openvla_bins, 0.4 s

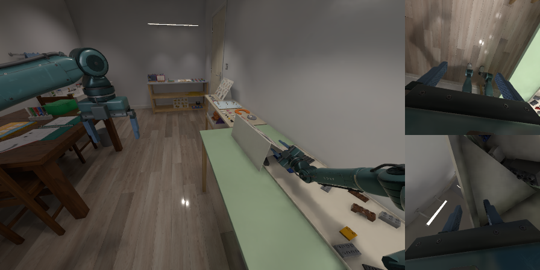R 413 62 747, -20 -50 84, -57 76 32, 50. L -274 4 433, 0 86 51, 98 -9 16, 110. Base. Camera 569, 0 -86 -51

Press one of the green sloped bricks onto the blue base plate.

128 128 128 128 128 128 24 128 128 128 128 128 128 255 128 128 128
